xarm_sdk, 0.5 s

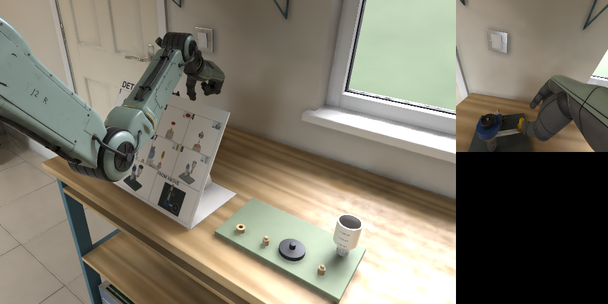R 748 337 210, 14 43 -89, 99 -8 12, 21, tips 19 29 149, 20 84 150, 8 53 90, -13 48 79. Camera 85 -442 565, 62 61 -49, 71 -71 2
arm.set_servo_cartesian([747.6, 337.3, 210.3, 172.4, -26.0, 88.4])
arm.set_gripper_position(153)
arm.move_thumb(19.1, 28.6, 148.6)
arm.move_index(19.7, 83.9, 150.3)
arm.move_middle(8.4, 52.9, 89.5)
arm.move_ring(-13.3, 48.0, 79.5)

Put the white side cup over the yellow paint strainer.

arm.set_servo_cartesian([738.7, 222.5, 248.8, 158.0, -20.2, 92.1])
arm.set_gripper_position(313)
arm.move_thumb(19.1, 14.1, 148.9)
arm.move_index(19.4, 98.2, 150.3)
arm.move_middle(8.3, 53.1, 88.8)
arm.move_ring(-13.3, 48.7, 79.1)
